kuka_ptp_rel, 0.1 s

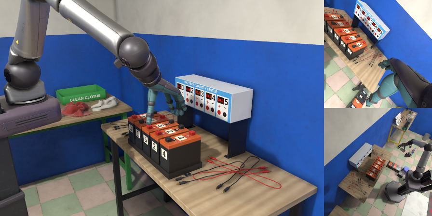R joints 85 38 9 83 38 57 -99, 275 -491 1221, 0 0 -100, 100 0 0, 96, tips 15 -12 123, 21 106 124, 4 106 125, -13 107 122, -28 104 102. Torso joints 918. Base. Camera -283 -1021 1502, 69 65 -32, 68 -73 -2

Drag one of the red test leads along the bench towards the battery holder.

PTP_REL {A1 -0.02, A2 0.02, A3 -0.03, A4 -0.06, A5 -0.03, A6 0.08, A7 0.07}
SET_middle({middle_x 0.0, middle_y -2.0, middle_z 0.0})
